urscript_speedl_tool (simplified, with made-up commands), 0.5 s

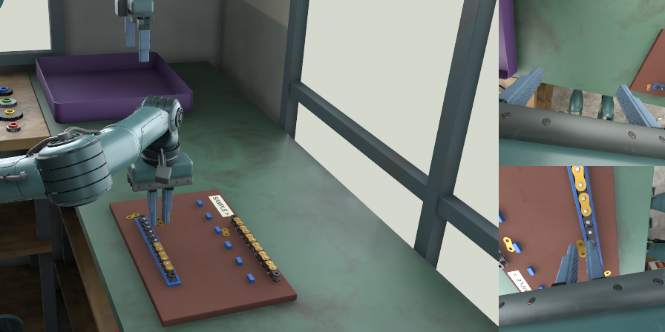R -125 666 1122, 0 100 0, -92 0 -39, 13. L -224 460 1514, 0 100 0, 39 0 -92, 110. Base. Camera 727, 3 44 90, 100 -7 0

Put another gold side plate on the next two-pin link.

right: speedl(in_tool([0.031, 0.023, 0.021, 0.00, 0.00, 0.00]), a=5)
right: rq_move(255)
left: speedl(in_tool([0.000, 0.000, 0.000, 0.00, 0.00, 0.00]), a=5)
left: rq_move(0)
set_base([0.000, 0.000, 0.000])
